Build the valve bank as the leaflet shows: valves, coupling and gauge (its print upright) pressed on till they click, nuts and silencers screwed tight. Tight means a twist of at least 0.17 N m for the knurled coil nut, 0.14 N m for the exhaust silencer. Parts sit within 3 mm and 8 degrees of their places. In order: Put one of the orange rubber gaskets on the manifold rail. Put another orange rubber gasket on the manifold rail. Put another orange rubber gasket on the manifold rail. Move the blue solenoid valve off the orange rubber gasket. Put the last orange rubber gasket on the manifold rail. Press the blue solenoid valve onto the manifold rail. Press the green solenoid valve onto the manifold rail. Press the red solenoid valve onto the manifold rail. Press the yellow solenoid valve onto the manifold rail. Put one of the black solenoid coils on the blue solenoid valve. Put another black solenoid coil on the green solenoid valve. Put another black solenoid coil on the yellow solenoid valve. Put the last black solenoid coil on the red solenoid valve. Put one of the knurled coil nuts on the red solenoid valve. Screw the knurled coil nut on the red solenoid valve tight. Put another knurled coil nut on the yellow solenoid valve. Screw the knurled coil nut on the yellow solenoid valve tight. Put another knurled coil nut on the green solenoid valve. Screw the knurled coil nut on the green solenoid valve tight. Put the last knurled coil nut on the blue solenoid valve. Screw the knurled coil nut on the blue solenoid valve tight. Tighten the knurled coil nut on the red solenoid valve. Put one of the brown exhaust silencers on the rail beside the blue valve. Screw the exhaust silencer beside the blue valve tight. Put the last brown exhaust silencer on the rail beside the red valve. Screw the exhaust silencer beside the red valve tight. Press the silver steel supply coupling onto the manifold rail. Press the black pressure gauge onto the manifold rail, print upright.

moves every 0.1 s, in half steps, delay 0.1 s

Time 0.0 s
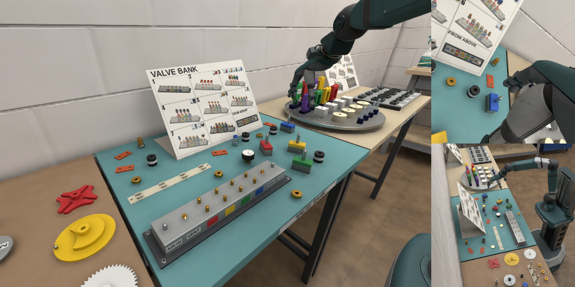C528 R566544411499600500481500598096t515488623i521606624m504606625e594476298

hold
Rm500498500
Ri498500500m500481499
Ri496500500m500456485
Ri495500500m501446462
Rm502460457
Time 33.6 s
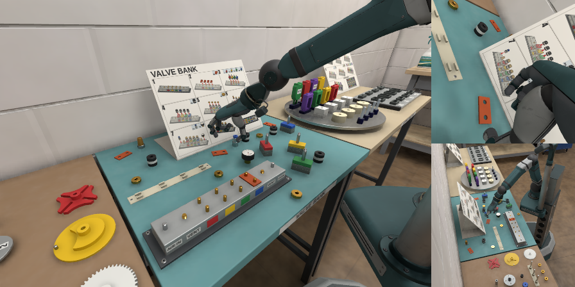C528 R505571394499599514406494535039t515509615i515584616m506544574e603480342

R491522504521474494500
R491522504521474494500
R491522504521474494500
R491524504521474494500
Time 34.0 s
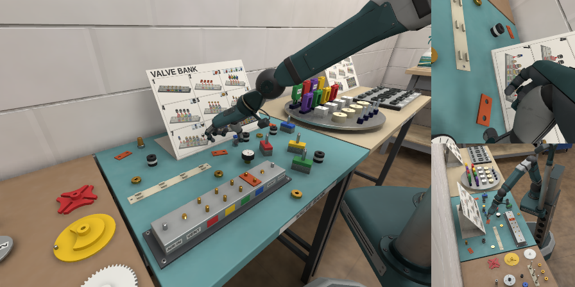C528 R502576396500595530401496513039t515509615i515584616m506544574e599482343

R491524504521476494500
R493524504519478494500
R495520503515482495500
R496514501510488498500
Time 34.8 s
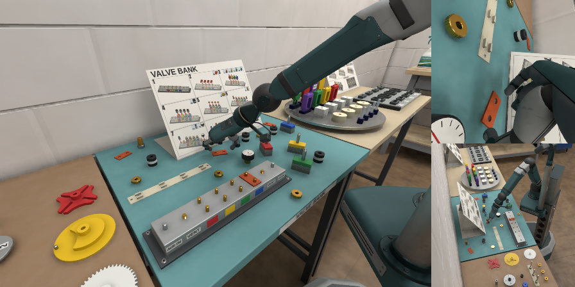C528 R500582397497589545400500494039t515509615i515584616m506544574e595484345

hold
hold
R496504499498502500500
R490510500
R490514502498502500500
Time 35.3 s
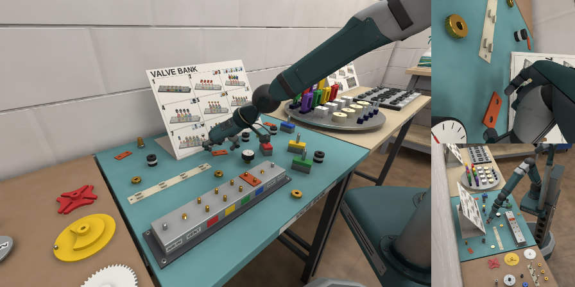C528 R499583397498590544400500495039t515509615i515584616m506544574e594484345

R495514505
R499514506
R499510504
R500506502
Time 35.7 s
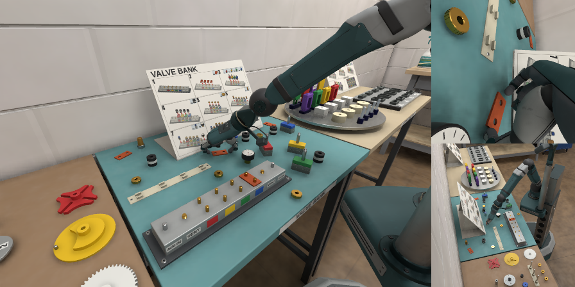C528 R499585398498590544400500496039t515509614i515584616m506544574e592485346

hold
Rt501500501
R500506502
R500508502t501504497i501495493
R501514504500502500500t501505493
R499520506t501505493i500496493
Rt501504496i500496498
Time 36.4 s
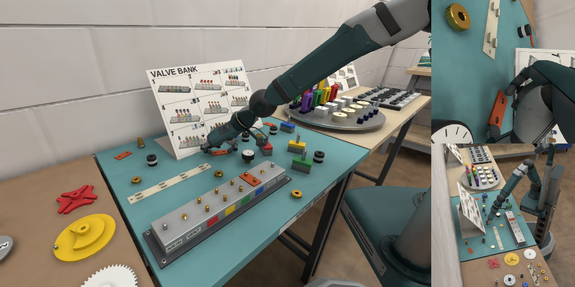C528 R499587399498590544400500496032t515515608i516579608m506544574e592486347

R500508502t502505498i500495499
Rt501501500i500499500
Rt501503500i500497499m500500498
Rt501502500m500500497
Rm500500497
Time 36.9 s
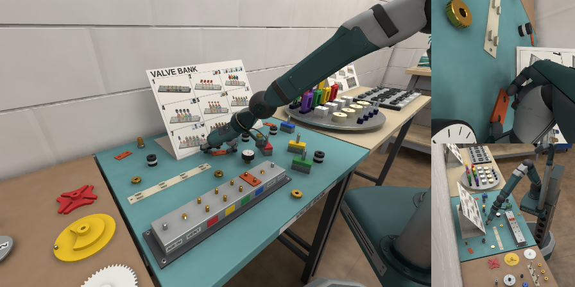C528 R499587399498590544400500496030t515516607i516578607m506544572e591486347

Rm500500497
hold
R500506500498502498500m500500497
R500504502490510500500
R498504502482520500500
R499502504476526501500
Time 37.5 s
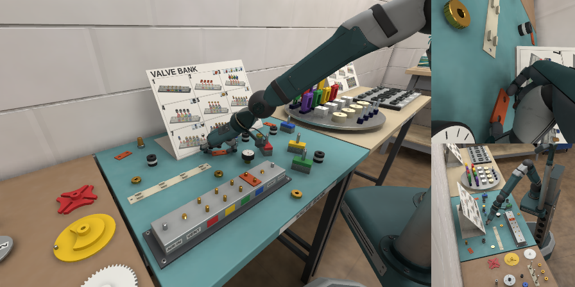C528 R499587399500592540400500501030t515516607i516579607m506544568e591486348

R501502504476528501500
R501502504476528503500
R500504502478528504500m500500499
R501504504478528504500
